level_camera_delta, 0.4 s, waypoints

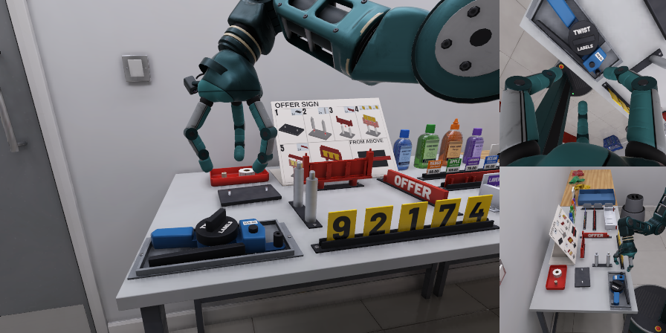R -28 93 373, -1 100 1, 92 0 40, 74, tips 0 -45 152, 39 23 152, -39 23 152. Base. Camera 273, -1 27 96, 100 3 0

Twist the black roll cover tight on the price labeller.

R505492496499500499501t500500500i500500500m500500500 B500500500
